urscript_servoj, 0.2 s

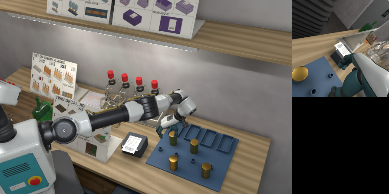R joints -41 87 46 152 -81 -129, 140 -665 163, 0 1 -100, 44 90 1, 57, tips 15 11 124, 24 82 125, 6 82 125, -10 40 66, -21 39 59. Torso joints 450. Base. Camera -814 -246 1328, 72 -24 -65, -38 -92 -8
servoj([-0.7162, 1.5146, 0.7994, 2.6607, -1.4140, -2.2507])
rq_move(105)
set_thumb([0.015, 0.011, 0.124])
set_index([0.024, 0.082, 0.125])
set_middle([0.006, 0.082, 0.125])
set_ring([-0.010, 0.040, 0.066])
set_little([-0.021, 0.039, 0.059])
set_torso([0.450])
set_base([0.000, 0.000, 0.0000])

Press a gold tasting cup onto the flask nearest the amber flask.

servoj([-0.8568, 1.4945, 0.8140, 2.6873, -1.4196, -2.4565])
rq_move(103)
set_thumb([0.015, 0.010, 0.124])
set_middle([0.006, 0.083, 0.125])
set_ring([-0.010, 0.040, 0.065])
set_base([0.000, 0.000, -0.0001])
